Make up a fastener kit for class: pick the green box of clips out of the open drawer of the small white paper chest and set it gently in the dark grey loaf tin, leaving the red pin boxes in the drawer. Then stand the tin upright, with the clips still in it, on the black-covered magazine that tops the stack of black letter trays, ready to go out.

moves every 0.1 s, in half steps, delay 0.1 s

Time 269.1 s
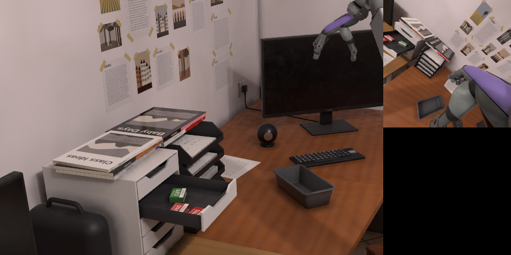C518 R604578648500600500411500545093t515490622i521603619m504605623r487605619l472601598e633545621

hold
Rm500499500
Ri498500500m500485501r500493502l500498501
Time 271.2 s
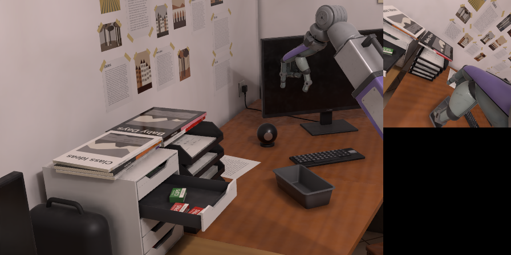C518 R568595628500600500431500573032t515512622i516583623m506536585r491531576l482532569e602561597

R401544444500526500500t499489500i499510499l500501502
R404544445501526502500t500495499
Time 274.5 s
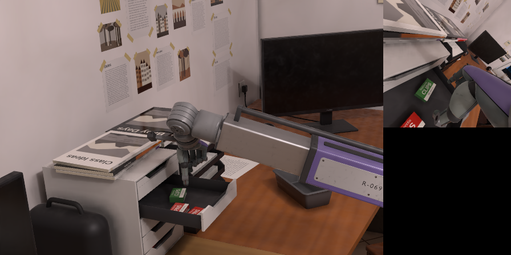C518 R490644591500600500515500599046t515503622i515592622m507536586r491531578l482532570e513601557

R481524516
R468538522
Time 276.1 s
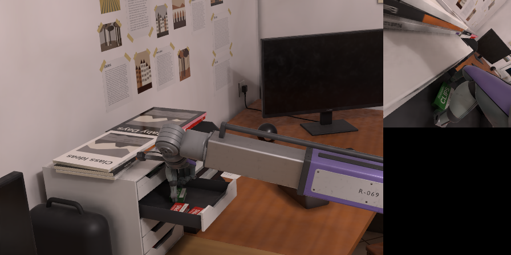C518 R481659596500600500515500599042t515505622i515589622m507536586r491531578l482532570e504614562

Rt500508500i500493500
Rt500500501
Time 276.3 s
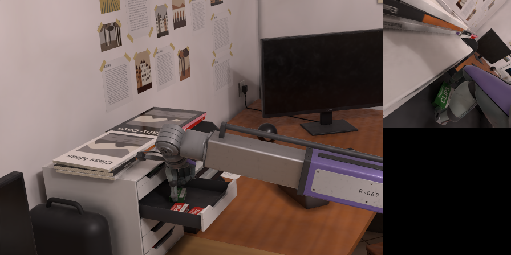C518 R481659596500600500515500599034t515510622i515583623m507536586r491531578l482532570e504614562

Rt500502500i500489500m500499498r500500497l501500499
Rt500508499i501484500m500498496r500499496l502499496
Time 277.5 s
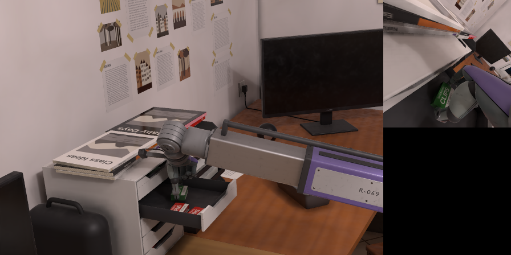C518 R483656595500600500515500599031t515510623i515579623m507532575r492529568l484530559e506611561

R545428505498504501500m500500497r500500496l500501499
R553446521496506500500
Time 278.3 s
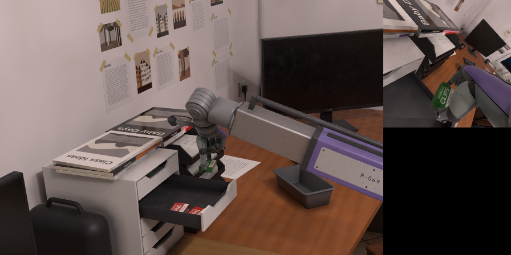C518 R505643609498600493525507597030t515510623i515579623m507532571r492528565l483531557e525599576

R584520586494508501500
R583522584494506501500
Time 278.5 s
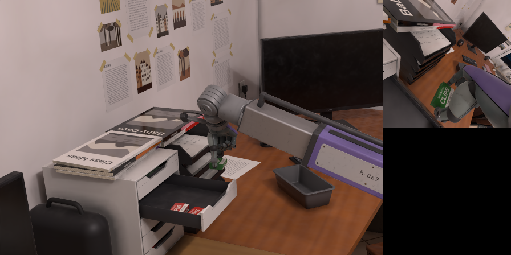C518 R516645620497599489529511595030t515510623i515579623m507532571r492528565l483531557e536600588

R582524582
R582526582496500502500
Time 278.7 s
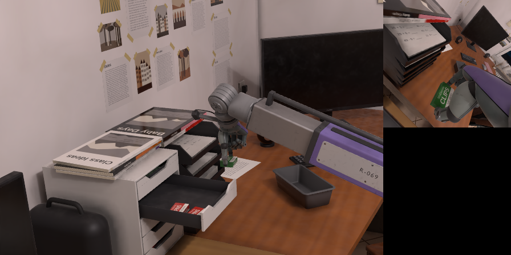C518 R522647626496599487530513594030t515510623i515579623m507532571r492528565l483531557e539601592

R580528581498496501500
R578530582500494500500
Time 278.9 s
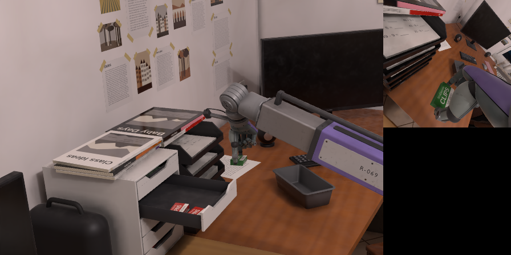C518 R530650634496599486530515594030t515510623i515579623m507532571r492528565l483531557e547604599

R578532582502490499500
R577534580502488499500
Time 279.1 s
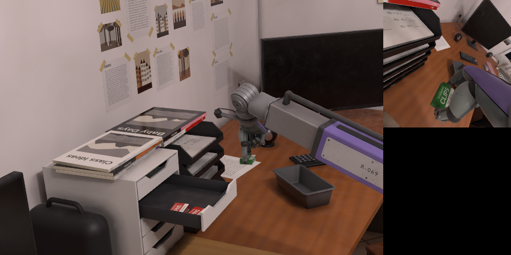C518 R538653642496599485528515595030t515510623i515579623m507532571r492528565l483531557e554606606

R577536580504484498500
R576538579506480499500
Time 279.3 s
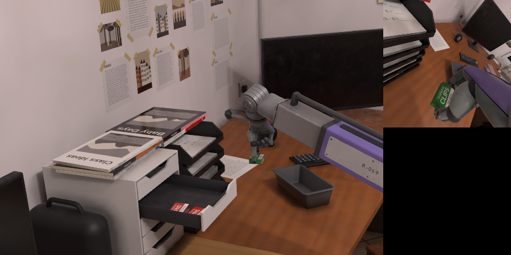C518 R546657650497599485524515596030t515510623i515579623m507532571r492528565l483531557e561609613

R573542578508474498500
R573544578509472500500
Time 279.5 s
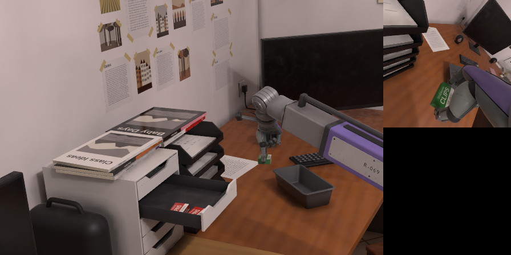C518 R553660658498599486518514597030t515510623i515579623m507532571r492528565l483531557e568613618

R573546578509470500500
R573548578511468499500
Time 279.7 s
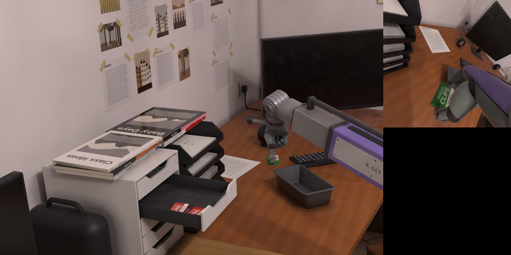C518 R560665666499599488509512599030t515510623i515579623m507532571r492528565l483531557e576617624

R572548579512466501500
R571546577512466501500
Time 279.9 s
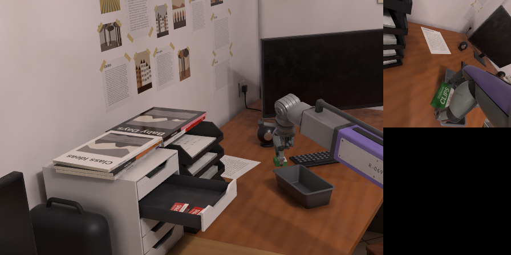C518 R568670674501600491498509600030t515510623i515579623m507532571r492528565l483531557e584622629

R569546573510468502500
R566548570510470502500
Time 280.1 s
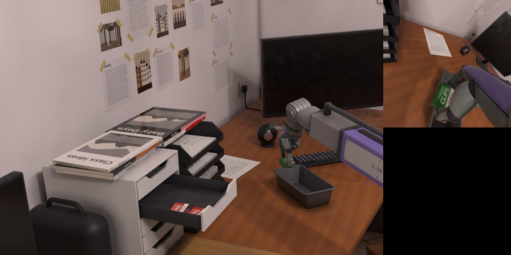C518 R575675682501600494486506599030t516510623i515579623m507532571r492528565l483531557e593626635

R552548557508474503500
R538548542506482504500
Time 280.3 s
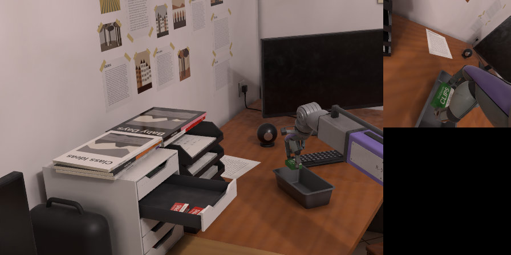C518 R582680689501600497476503597030t516510623i515579623m507532571r492528565l483531557e601631641

R522542523505490502500
R509534509503496501500
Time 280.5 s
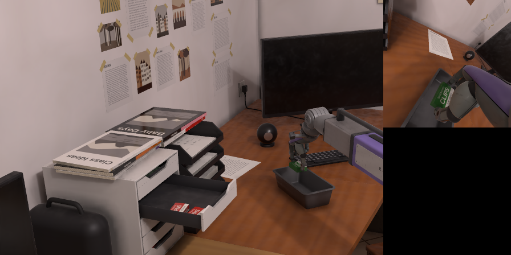C518 R586684694500600499469501595030t516510623i515579623m507532571r492528565l483531557e606635645

R503518501
hold
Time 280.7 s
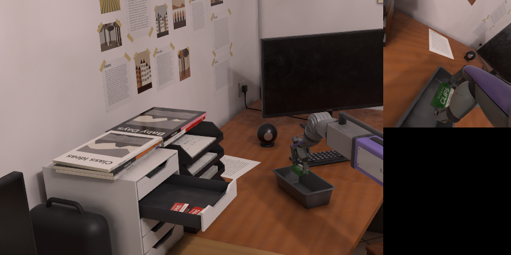C518 R587688695500600500467500594030t516510623i515579623m507532571r492528565l483531557e607639646

hold
Rt499516497m500501499r500501498l501500500
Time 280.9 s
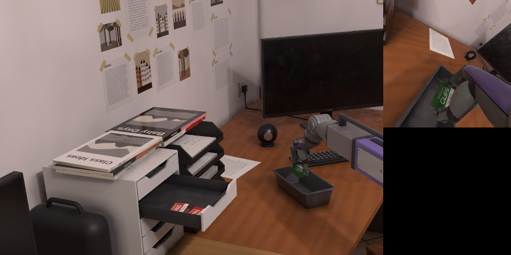C518 R587689695500600500467500594030t516510623i515579623m507532571r492528565l483531557e608640646

hold
hold
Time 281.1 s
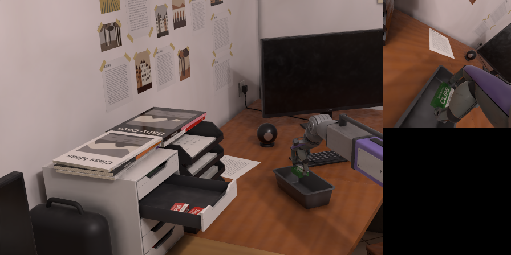C518 R587689695500600500467500595031t515510623i515579623m507532570r492529564l483531557e608640646

hold
hold
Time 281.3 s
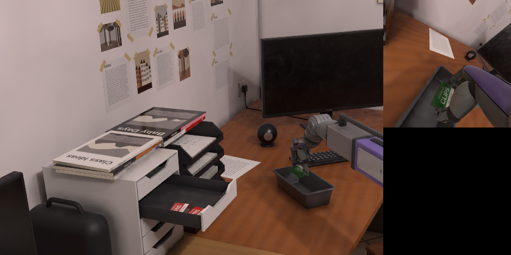C518 R587689695500600500467500595031t514510622i515580623m507533570r492529564l483531556e608640646

hold
R498498496
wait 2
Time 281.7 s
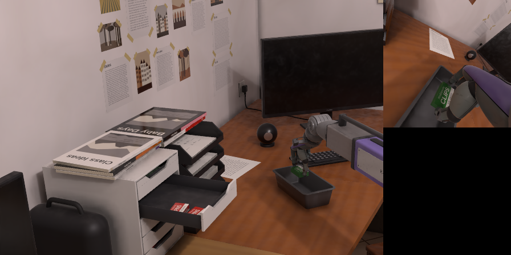C518 R587689695500600500467500595031t514510622i515580623m507533570r492529564l483531556e607640645

Rt502515497
hold
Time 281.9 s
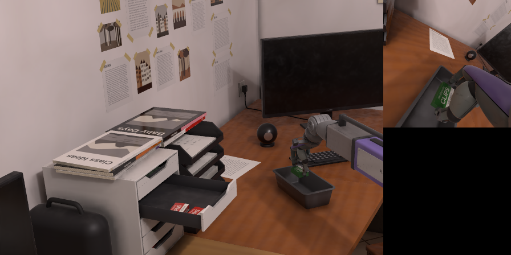C518 R587689694500600500467500595031t514510622i515580623m507533570r492529564l483531556e607640645

hold
R500522500
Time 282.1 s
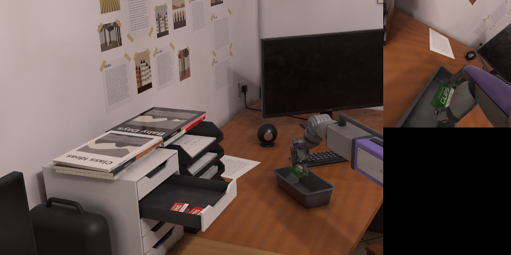C518 R587689694500600500467500595030t516511622i515580623m507533570r492529564l483531556e607640645

R502546499
R502568499
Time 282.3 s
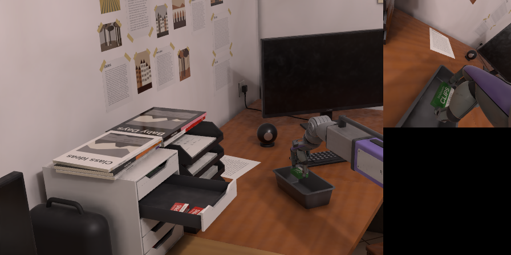C518 R587692695500600500467500595030t516511622i515580623m507533570r492529564l483531556e607641645

R502576499
R501568497499500498500
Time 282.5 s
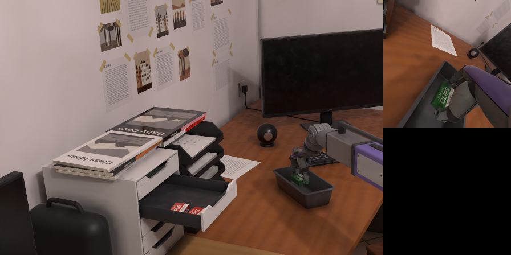C518 R587699695500600500467500595030t516511622i515580623m507533570r492529564l483531556e607646645

R501554497
R501538497
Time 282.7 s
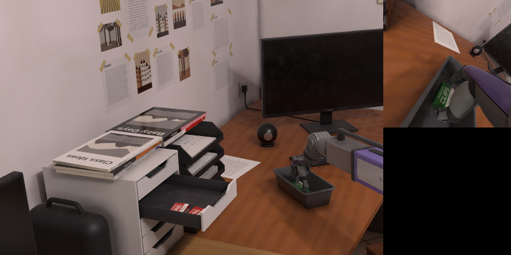C518 R587706694500600500467500594030t516511622i515580623m507533570r492529564l483531556e607653646

R502526499
R502512499
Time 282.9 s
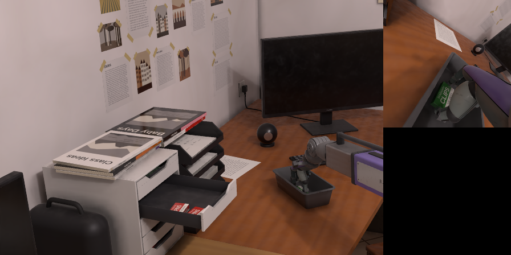C518 R587710694500600500467500594030t516511622i515580623m507533570r492529564l483531556e607656646

Rt499515497
hold
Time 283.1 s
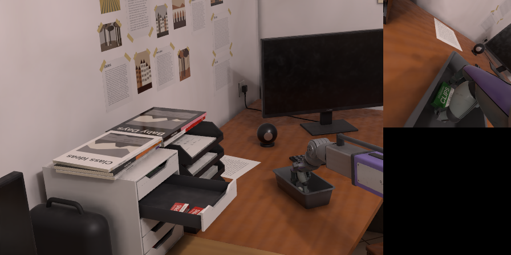C518 R587711694500600500467500595031t516511622i515581623m507533570r492529564l483531556e607658646

hold
Rt500507499i501490500r500500499
Rt501500500i500499500r500500499
R500500500t500499500i500501500r499500500
R500496500498500501500t500499500r499500500
R500476500t500499500i500501500r500500499
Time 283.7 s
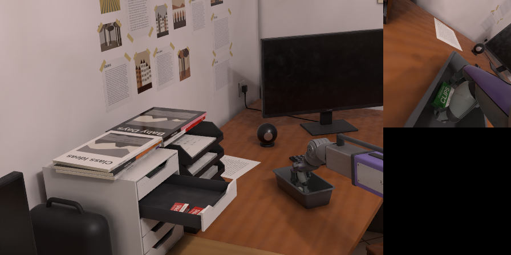C518 R587711694500600500467500595033t516510623i515582623m507533570r492529564l483531556e607658646

R500450500500500500500t500499500r500500499
R500428500t500495500i500505500m500500501r500500501l500500501
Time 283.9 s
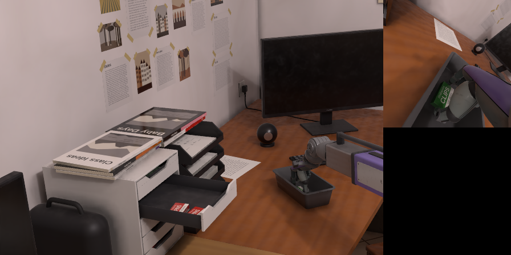C518 R587708695500600499467501595034t516509623i515583623m507533570r492529564l483531556e607656646

R501420497t499494499i500507499m500501508r499501505l500500502
R501428497t499496499m500502509r499501506l500500508
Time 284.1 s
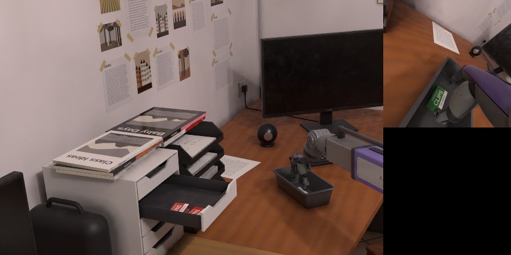C518 R587701695500600499467501595037t516507623i515585623m507533570r492529565l483531557e607651646

R502444499t499500500i500503500m500502509l500499508
R500468500m499503508r500500506l499501509
